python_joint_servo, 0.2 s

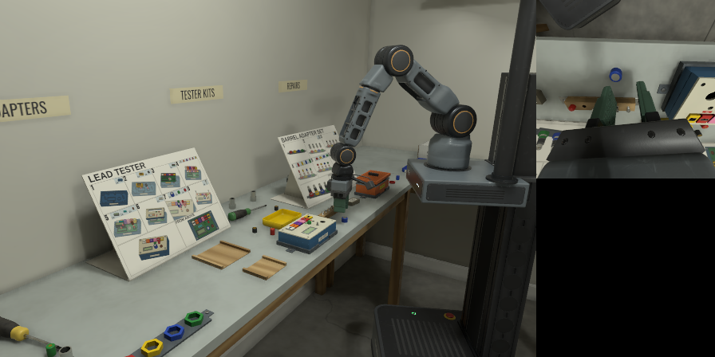R joints -21 44 114 1 22 35, 433 143 60, -1 0 -100, 25 97 0, 34. Torso joints 584. Base. Camera 479 1469 540, 15 -95 -28, -99 -16 -1
arm.servo_j([-0.365, 0.772, 1.989, 0.014, 0.392, 0.606])
arm.gripper.move(0.034)
torso.move(0.584)
base.move(0.000, 0.000, 0.000)

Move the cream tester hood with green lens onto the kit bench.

arm.servo_j([-0.432, 0.797, 1.835, 0.013, 0.523, 0.674])
